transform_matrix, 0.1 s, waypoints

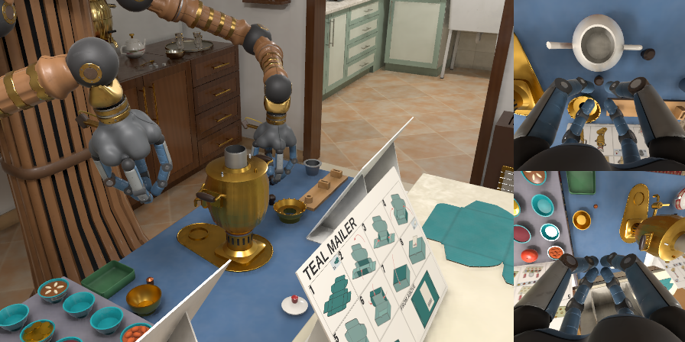R 642 -315 1040, 0 26 -97, 72 67 18, 13, tips 0 -16 179, 17 0 179, 0 17 179, -16 0 179. L 580 260 807, -6 -2 -100, -72 69 3, 34, tips 0 27 179, 27 0 179, 0 -27 179, -27 0 179. Base. Camera 1306 -900 1504, -50 74 -45, 83 55 -2
right matrix: -0.699 0.715 -0.002 0.642 0.690 0.675 0.262 -0.315 0.188 0.182 -0.965 1.040; gripper: 0.013; thumb: 0.000 -0.016 0.179; index: 0.017 0.000 0.179; middle: 0.000 0.017 0.179; ring: -0.016 0.000 0.179
left matrix: -0.691 -0.720 -0.062 0.580 -0.721 0.693 -0.019 0.260 0.057 0.031 -0.998 0.807; gripper: 0.034; thumb: 0.000 0.027 0.179; index: 0.027 0.000 0.179; middle: 0.000 -0.027 0.179; ring: -0.027 0.000 0.179
base: 0.000 0.000 0.000

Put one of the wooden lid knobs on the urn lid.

right matrix: -0.697 0.717 0.001 0.642 0.692 0.673 0.262 -0.316 0.187 0.183 -0.965 1.040; middle: 0.000 0.016 0.179
left matrix: -0.691 -0.720 -0.062 0.580 -0.720 0.693 -0.019 0.260 0.057 0.031 -0.998 0.807; thumb: 0.000 0.028 0.179; index: 0.026 0.000 0.178; ring: -0.026 0.000 0.178
